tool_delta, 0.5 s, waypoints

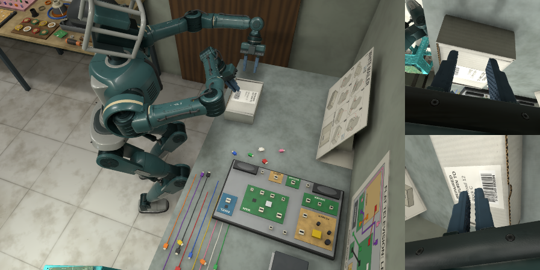R 78 1039 989, 55 82 -17, -78 58 24, 8. L 153 1049 1121, -16 84 -51, 95 0 -31, 40. Base. Camera 1876, -6 81 58, 100 7 0

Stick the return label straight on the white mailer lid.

R611521454500500499552 L521465424500500500500 B500500500
